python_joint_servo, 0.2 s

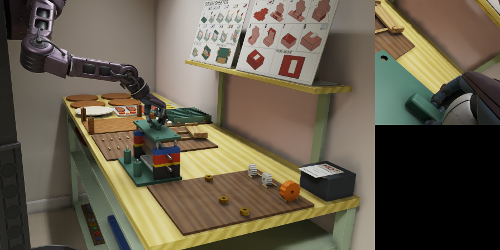R joints -44 40 38 100 52 -42 1, 256 -518 168, 2 -2 -100, 93 -37 3, 11, tips 12 25 104, 20 49 105, 5 50 105, -9 36 47, -18 35 43. Torso joints 931. Base. Camera -498 -1431 486, 68 68 -26, 71 -70 3
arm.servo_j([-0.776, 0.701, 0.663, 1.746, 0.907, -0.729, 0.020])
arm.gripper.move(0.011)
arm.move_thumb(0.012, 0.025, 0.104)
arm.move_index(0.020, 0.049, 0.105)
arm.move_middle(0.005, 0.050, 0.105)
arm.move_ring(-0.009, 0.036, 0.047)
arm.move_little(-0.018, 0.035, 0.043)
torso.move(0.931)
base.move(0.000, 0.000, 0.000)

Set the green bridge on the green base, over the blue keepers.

arm.servo_j([-0.772, 0.699, 0.657, 1.739, 0.905, -0.723, 0.016])
arm.gripper.move(0.000)
arm.move_thumb(0.014, 0.043, 0.098)
arm.move_index(0.019, 0.040, 0.101)
arm.move_middle(0.004, 0.041, 0.101)
